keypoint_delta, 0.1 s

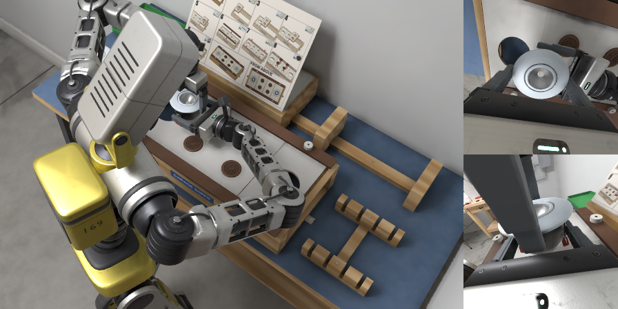R -91 1202 1024, -79 15 60, 61 0 79, 87. L -87 1158 1021, 0 100 0, 79 0 -61, 101. Base. Camera 2208, 3 81 58, 100 -3 0

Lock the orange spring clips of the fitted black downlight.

R500507499507503507497504492 L500495500486501509512500490 B500500500
